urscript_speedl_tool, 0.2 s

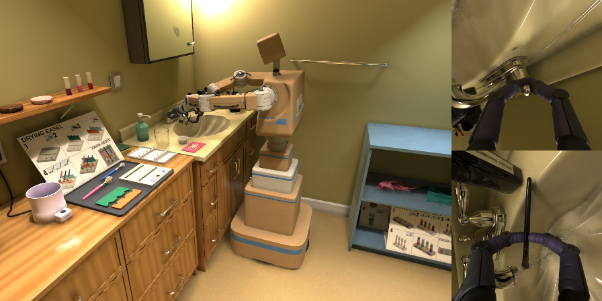R -275 648 1995, -67 70 24, 72 69 0, 3, tips 0 -10 130, 0 10 130. L -377 587 1884, -67 50 55, -74 -34 -59, 0, tips 0 6 145, 0 -4 145. Base. Camera 640, 0 41 91, 100 1 0

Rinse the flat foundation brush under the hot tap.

speedl(in_tool([0.006, -0.009, 0.007, 0.00, 0.00, 0.00]), a=5) # right
rq_move(255) # right
set_thumb([0.000, 0.000, 0.000]) # right
set_index([0.000, 0.000, 0.000]) # right
speedl(in_tool([0.000, 0.000, 0.000, 0.00, 0.00, 0.00]), a=5) # left
rq_move(255) # left
set_thumb([0.000, 0.000, 0.000]) # left
set_index([0.000, 0.000, 0.000]) # left
set_base([0.000, 0.000, 0.00])
